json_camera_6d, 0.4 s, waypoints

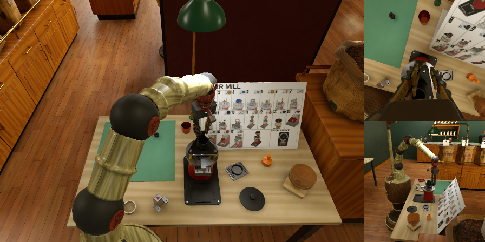R 91 47 1100, 1 67 75, 93 -29 24, 32. Base. Camera 1084, -1 -67 -75
{"arm": {"position": [0.091, 0.047, 1.100], "rotation": [-0.375, -0.689, 0.620, 0.927, -0.288, 0.241], "gripper": 0.032}, "base": [0.000, 0.000, 0.000]}

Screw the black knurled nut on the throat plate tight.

{"arm": {"position": [0.091, 0.047, 1.099], "rotation": [-0.515, -0.634, 0.577, 0.857, -0.390, 0.337], "gripper": 0.011}, "base": [0.000, 0.000, 0.000]}
